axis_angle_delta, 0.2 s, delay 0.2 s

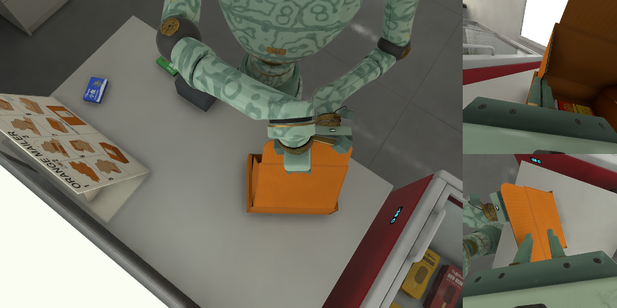R 526 92 274, -1 31 -95, 100 9 2, 30. L 482 206 107, 98 19 -7, 20 -98 8, 1. Base. Camera 771 -34 970, -31 -5 -95, -18 98 1

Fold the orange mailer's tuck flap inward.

right position: -0.3 -0.2 -0.3; rotation: 0.02 -0.29 0.96 1.0
left position: 0.0 0.0 0.0; rotation: -0.74 -0.67 -0.07 0.4; gripper: 0.0
base: 0.0 0.0 0.0
